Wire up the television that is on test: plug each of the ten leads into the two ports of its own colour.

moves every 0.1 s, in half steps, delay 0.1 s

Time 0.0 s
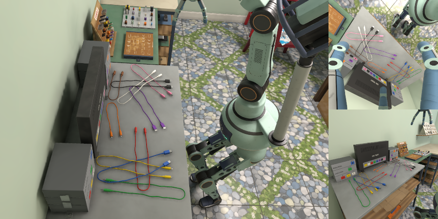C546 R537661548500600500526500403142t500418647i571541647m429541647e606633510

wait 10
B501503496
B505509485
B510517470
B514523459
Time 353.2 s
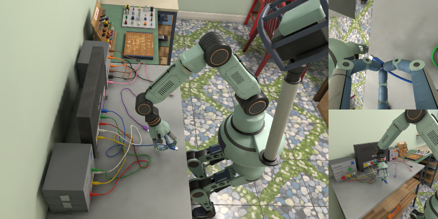C546 R526764450549585480422553533006t500487631i509504632m491505632e557653481

hold
hold
R496488499497514506500t500503499i494498496m507497496
R492478497495528511500t500504498i492497494m508496494
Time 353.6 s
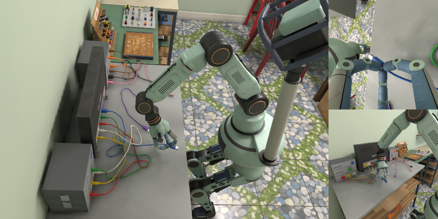C546 R525763449546586477422552536006t500487631i509504633m491504633e559652482

R492476497495534511500t500504498m509496494
R489478495495534511500i491496494
R485478492495536511500t500502500
R483480492495536511500
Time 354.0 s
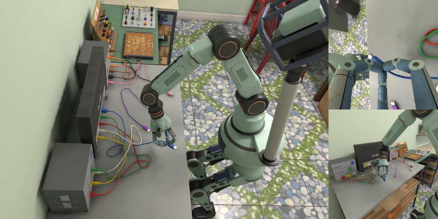C546 R523758448533588465428548551002t500490629i509502632m491503632e567646485

R483482492495534511500m509497494
R481482490495534509500i490498494
R479484489495534509500t500502499i490497494m510497494
R479484489495534509500
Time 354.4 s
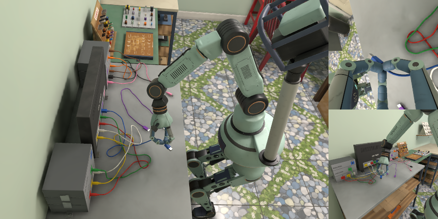C546 R518754445513588454442545568002t500491630i508502632m491503633e573642487

R477484487493536509500
R475484487493536507500
R475484487493536507500
R476486485493534507500
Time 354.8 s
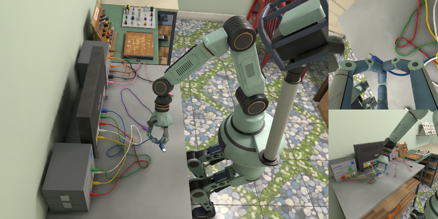C546 R513751442497586449458546578002t500491630i508502633m491502633e579640488

R474486485493536507500
R473484487493536505500
R473484487491536505500
R472486484491534505500
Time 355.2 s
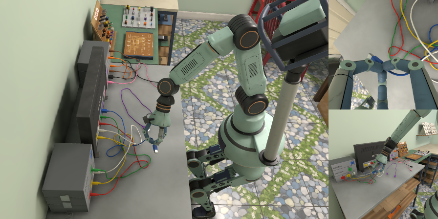C546 R505747439477582447481550585002t500491630i508502633m491502633e582638488

R470486484492534503500
R470486482492536503500
R470488482490536503500
R470488484490536503500
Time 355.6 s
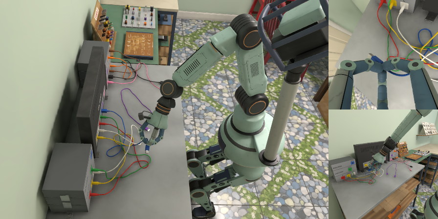C546 R498744435462578450503555583002t500491630i508502633m491502633e583638487

R470486484490534501500
R468486482490534501500
R468488482490536501500
R468488482490536501500
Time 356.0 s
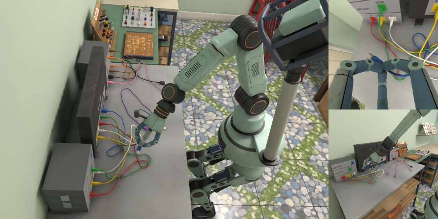C546 R492742432450574455522561576002t500491630i508502633m491502633e582638485

R466488482490534499500
R466488484490534499500
R466490484488534498500
R466490484488536498500
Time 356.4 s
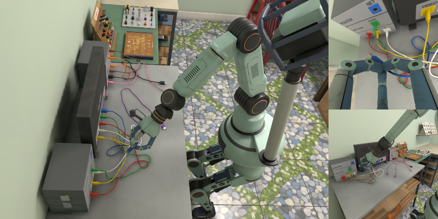C546 R484739428440572464541566562002t500491630i508502633m491502633e580640482

R466492484490536499500
R466492484490534497500
R466494484488534497500
R466498486488534497500
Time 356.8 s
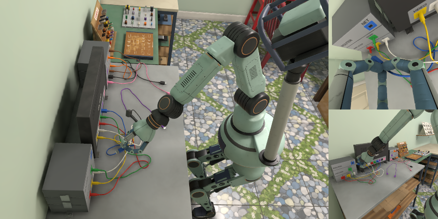C546 R477738425434571475558569543002t500491630i508502633m491502633e575642478

R464500485488534497500
R464504485488534497500
R463508487488534497500
R461512489488534497500
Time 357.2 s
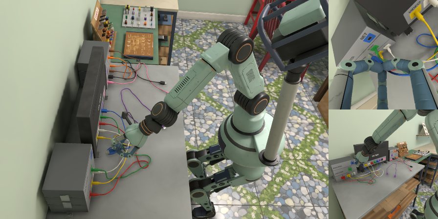C546 R468739422431571486569570520002t500491630i508502633m491502633e569647472

R459520493490534497500
R460526495493532495500
R476518495494520497500
hold
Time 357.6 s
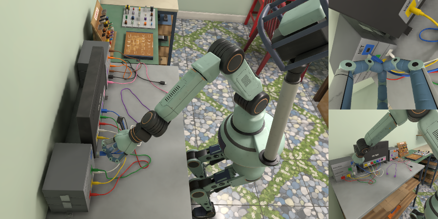C546 R460743420432573497573568498002t500491630i508502633m492502633e562653466

hold
hold
hold
R492502501496506499500
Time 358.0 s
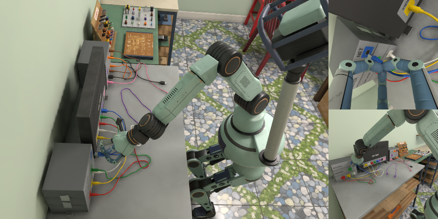C546 R460743420432573498573568496002t500491630i508502633m492502633e562653466

R488502502492510499500
R488504498494508499500
R490504497
R493506495
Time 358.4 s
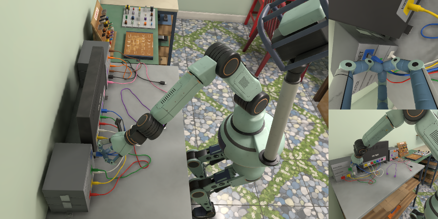C546 R458744420432573498573567490002t500491630i508502633m492502633e561655465

R495504495
R494500497499500504500
R494496499501500506500
R494492499501500508500
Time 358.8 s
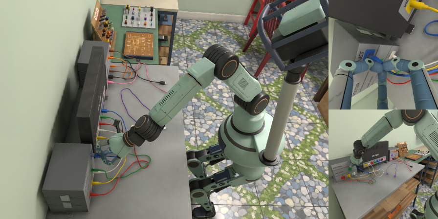C546 R456744419430572499572569490002t500491630i508502633m492503633e560656464

R492490499499500508500i489497493m510496493
R494492499t500503498i488496492m511496492
Rt500504498i487496491m512495491
Ri487495491m513495491
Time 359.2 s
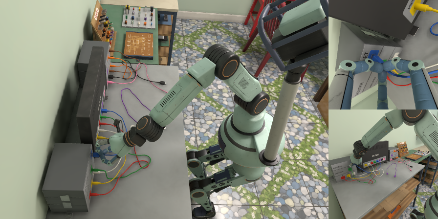C546 R456743419428570498569571490002t500491630i508502633m492503633e560655464

Rt500504498
R498500500502500502500t500506497i485494489m515494489
R494500501501500506500t500509494i481492484m519491484
R490502501500502512500i480491483
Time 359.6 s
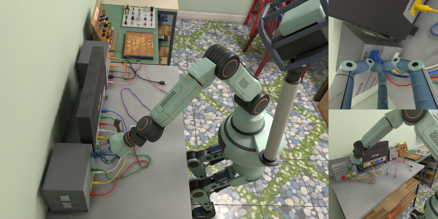C546 R455743419427568499568573490001t500492630i509502633m492503633e560656464

R484502500500502512500t500509493m520490483
R478500497501500510500
R474500499
R474500501t500508494
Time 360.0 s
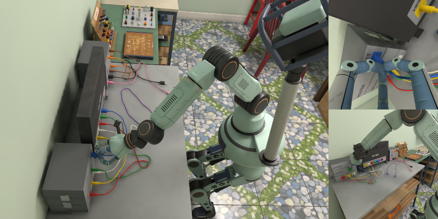C546 R453743419423563499563577490000t500494629i509504633m492505633e559657463

R474500501
hold
hold
R488502500t500505496i481489485m517488486
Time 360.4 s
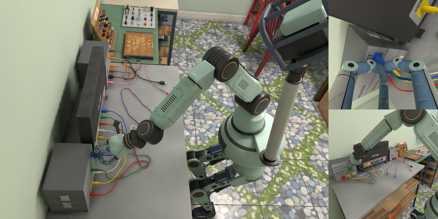C546 R453743419423563499563577490001t500495629i509505633m492506633e559657463

R498502502t500502498i484491489m514490489
R502502502t500501499i486493491m512492492
R502500502t500501500i488495493m510494493
R502500500t500498501i493498495m506497495
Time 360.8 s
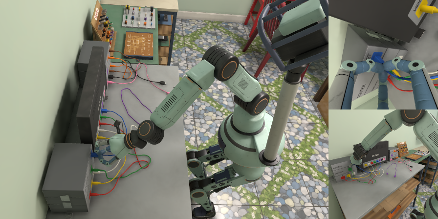C546 R454743419422563499563577490001t500493630i509503634m492504633e560656463

R504500501t500493502i501503498m498502498
R504500501t500489502i507507499m492506499
R506498501t500490502i508508499m492507499
R508498501i508507501m493505501
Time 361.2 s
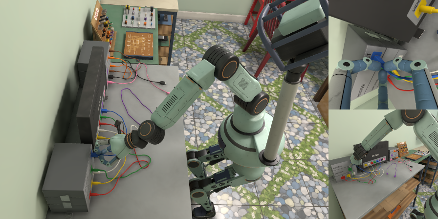C546 R455743419422563500563577490018t500482632i514508632m486508632e560656464

R508496501i504503500
R508490499i501500500
R512484500502498500500
R516482504510488501500
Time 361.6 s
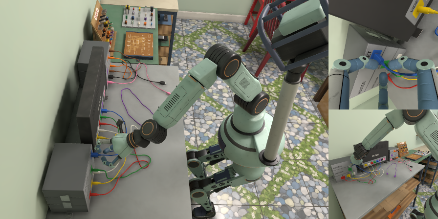C546 R457740419422563499563578492023t500481633i517510632m483510633e562654464

R515480508518476500500
R514482514520470501500
R514486518522470501500
R513490522522470501500
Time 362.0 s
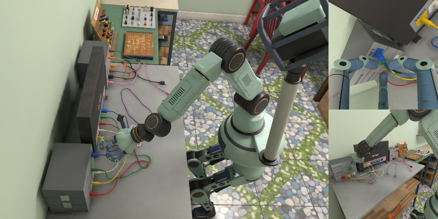C546 R460737422422562492560577519022t500481633i516509632m483510633e566650469

R513492524522470501500
R513492526524472501500
R513494528524472501500
R512496530524472501500
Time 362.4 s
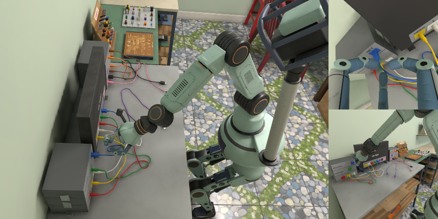C546 R463735427424563487554573542022t500481633i516509632m483510633e570646474

R514498530524472501500
R514498532524472501500
R512498534524472501500
R512500534524474501500
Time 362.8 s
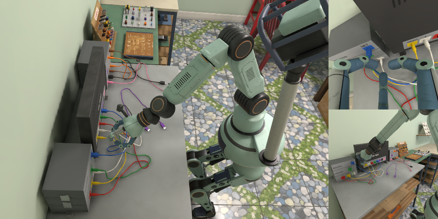C546 R466735434426565483541564565022t500481633i516509632m483510633e573643479

R514502534524472503500
R514502536524472503500
R513502538524474501500
R511502538524474501500
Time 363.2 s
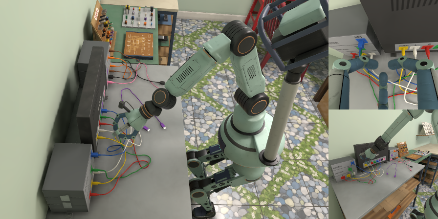C546 R469735442428567480524551583022t500481633i516509632m483510633e577641483

R511504538524472501500
R511504540524472501500
R513506540524472501500
R513506540524472501500
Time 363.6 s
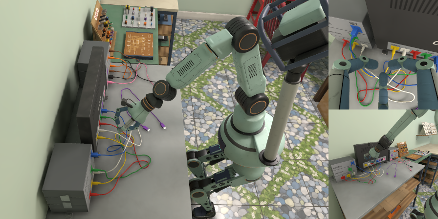C546 R472736451432569477503534594022t500481633i516509632m483510633e579639486

R513506540524472501500
R513506542524472501500
R513508544524472501500
R513508542522472503500
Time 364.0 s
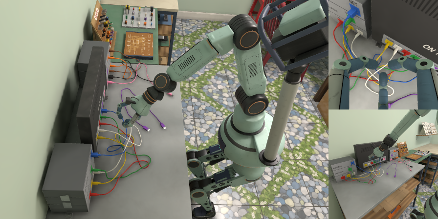C546 R474737460436573476482516597022t500481633i516509632m483510633e581638489

R513506542522472503500
R513506544524472501500
R513508544524472499500
R513508542522472499500
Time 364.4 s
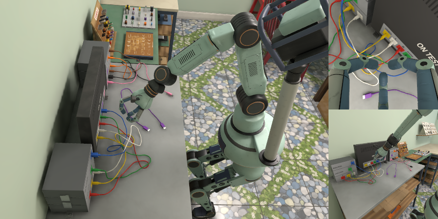C546 R477738469440576475461499592022t500481633i516509632m483510633e583638491

R513508544522470501500
R513508544522470501500
R511508544520470499500
R513508544520470499500
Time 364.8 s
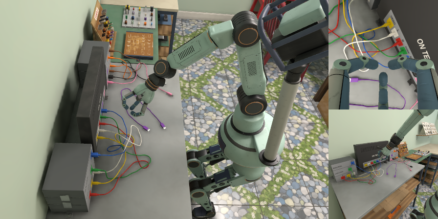C546 R480740479445580475441485579022t500481633i516509632m483510633e583638492

R513508544520470499500
R513508544520470499500
R511508544520470499500
R511508544520468499500
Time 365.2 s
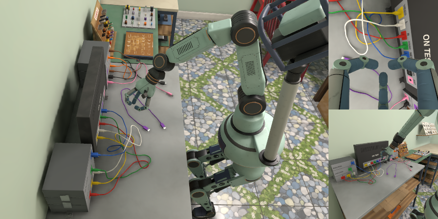C546 R483742490452584475422473557022t500481633i516509632m483510633e582638494

R513508544518468498500
R513508544516468498500
R511508544517468496500
R511508544517468496500
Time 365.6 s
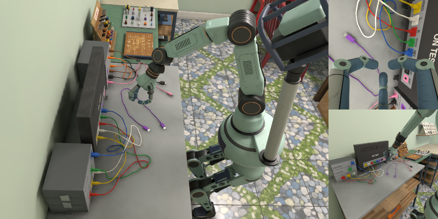C546 R486744499459588475412469535022t500481633i516509632m483510633e580639496

R511508544517468496500
R513510544517466496500
R511510544515466496500
R511510544513466496500
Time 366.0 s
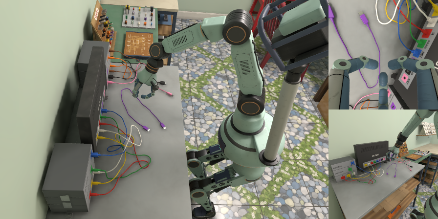C546 R488746509468592477405468507022t500481633i516509632m483510633e577641499

R511508542513466496500
R511510542513466496500
R511508540511470495500
R507506525506480497500
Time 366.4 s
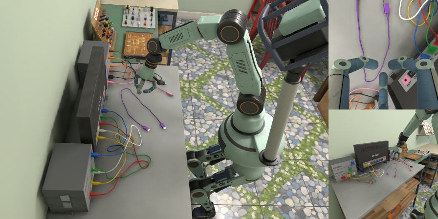C546 R491748518476594478406472480022t500481633i516509632m483510633e573643503

hold
hold
hold
R504504519504486497500
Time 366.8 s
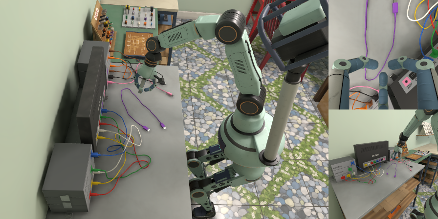C546 R491748519477595478407472477022t500481633i516509632m483510633e573643503

R510508535509470495500
R511510544509464493500
R511510544507464493500
R511510542507464493500
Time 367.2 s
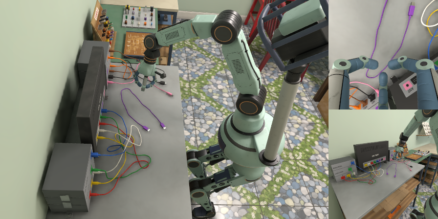C546 R494750528487597479415478452022t500481633i516509632m483510633e568646507

R511510540507466493500
R511512540505464493500
R511512540505464493500
R511512542503466492500
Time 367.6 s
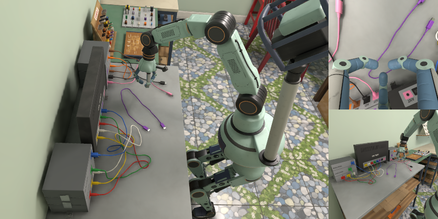C546 R496752537498598481430485430022t500481633i516509632m483510633e564650511

R511510540503464490500
R509510539503464490500
R509512539501464490500
R511514538499464490500
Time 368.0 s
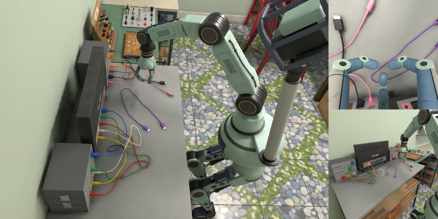C546 R499755546510598483451490413022t500481633i516509632m483510633e559655516

R511514538499464490500
R512514536499466490500
R510514535497466490500
R510514535497464490500
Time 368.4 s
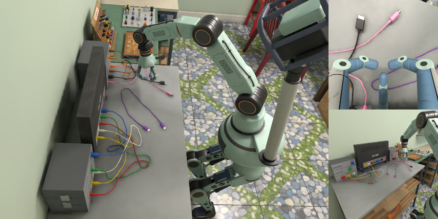C546 R502758554521597486475491404022t500481633i516509632m483510633e554661521

R510514534496464487500
R510514532496466487500
R510516532496468487500
R511518528494466487500
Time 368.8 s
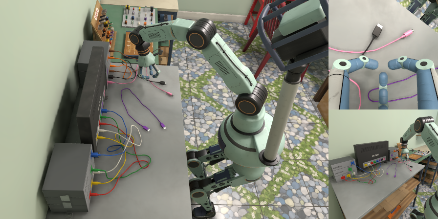C546 R504761562533594490500489401022t500481633i516509632m483510633e550668525

R509518525492466487500
R507518523492468485500
R508520519490468485500
R506522513488468484500
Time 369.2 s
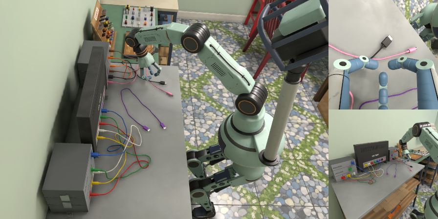C546 R506765567546589493524480405022t500481633i516509632m483510633e545676528

R507520509490472485500
R503512504493482491500
hold
R502500500
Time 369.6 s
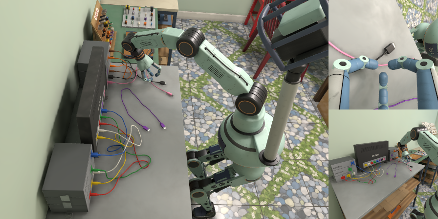C546 R507767568553585495535473410022t500481633i516509632m483510633e542681529

hold
R502502500
R516512500500498500500
R534520500
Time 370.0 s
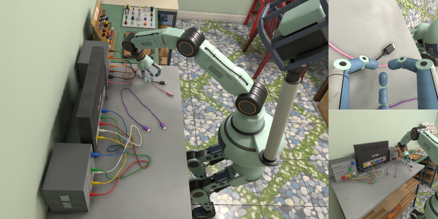C546 R509768568553585496536473411022t500481633i516509632m483510633e543680529

R542524499500498500500
R538526499
R524526499500498500500
R512526500
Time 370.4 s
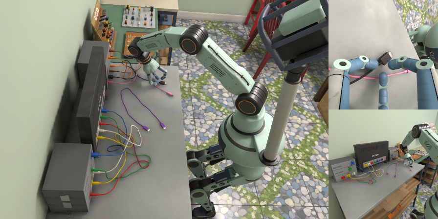C546 R517774568553585496537473411022t500481633i516509632m483510633e545677529

R504520501
R502514500
hold
Rm499499500
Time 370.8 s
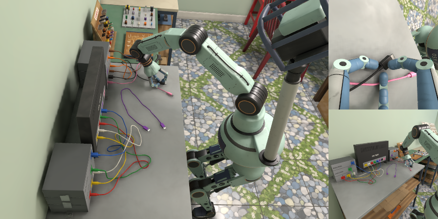C546 R517777568552585496537473411022t500481633i516509632m484510632e545678529

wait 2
R500504500m499499501
R498502500t500505500i496498500m503497501
hold
Rt500505500i496498500m503497500
